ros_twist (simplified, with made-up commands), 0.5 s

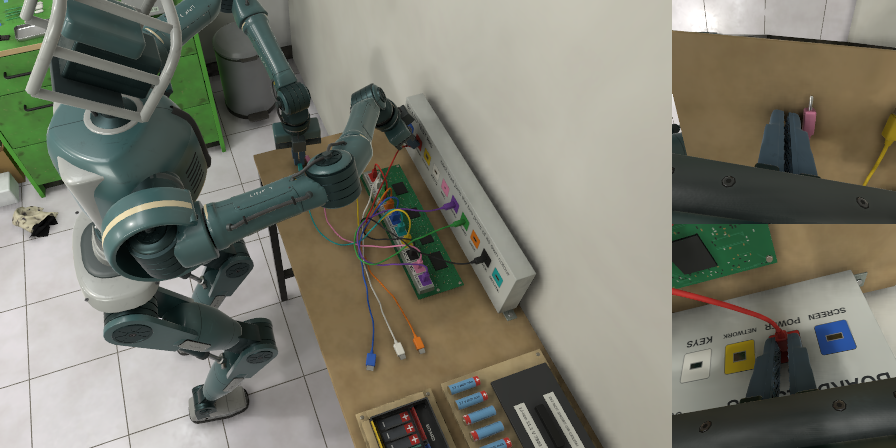R 644 29 96, 59 1 -81, 0 100 1, 10. L 383 130 17, 0 0 -100, 99 -15 0, 3. Base. Camera 158 -799 1112, 19 53 -82, 94 -33 0

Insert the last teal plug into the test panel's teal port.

right_twist: {linear: {x: 0.001, y: -0.001, z: -0.001}, angular: {x: 0.00, y: -0.01, z: 0.00}}
right_gripper: {position: 0.025}
left_twist: {linear: {x: 0.000, y: 0.000, z: 0.000}, angular: {x: 0.00, y: 0.00, z: 0.00}}
left_gripper: {position: 0.000}
cmd_vel: {linear: {x: -0.001, y: 0.000}, angular: {z: -0.001}}
